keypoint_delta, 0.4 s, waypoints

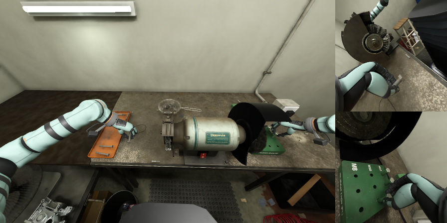R 551 466 336, 4 100 5, -49 -3 87, 9, tips 13 29 104, 18 49 105, 4 52 105. L -184 460 312, 0 100 1, -100 0 -8, 5, tips 13 -30 104, 17 -47 105, 4 -47 104. Base. Head 2 40. Camera 551, 0 68 73, 100 0 0

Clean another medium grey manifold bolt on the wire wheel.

R500500500496500508505500492t499509497i499498499m500494497 L536496460488495538476500523t501487495i500507498m500504498 B500500500
